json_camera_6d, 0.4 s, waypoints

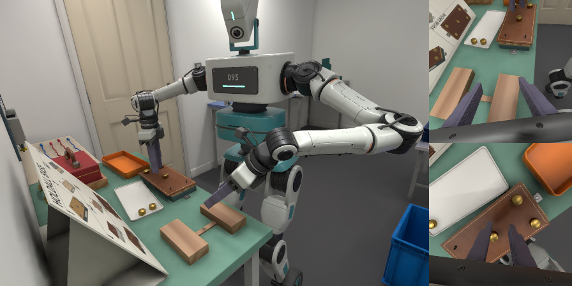R -226 95 921, 8 93 35, 10 -36 93, 34. L 6 153 683, -56 58 59, 49 -33 80, 76. Base. Camera 1281, -7 -94 -34
{"right": {"position": [-0.226, 0.095, 0.921], "rotation": [-0.992, 0.035, 0.122, 0.101, -0.355, 0.929], "gripper": 0.034}, "left": {"position": [0.006, 0.153, 0.683], "rotation": [-0.663, -0.742, 0.100, 0.493, -0.332, 0.804], "gripper": 0.076}, "base": [0.000, 0.000, 0.000]}

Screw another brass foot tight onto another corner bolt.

{"right": {"position": [-0.217, 0.127, 0.835], "rotation": [-0.776, 0.269, -0.571, -0.627, -0.225, 0.746], "gripper": 0.034}, "left": {"position": [0.006, 0.153, 0.683], "rotation": [-0.662, -0.743, 0.099, 0.493, -0.332, 0.804], "gripper": 0.076}, "base": [0.000, 0.000, 0.000]}
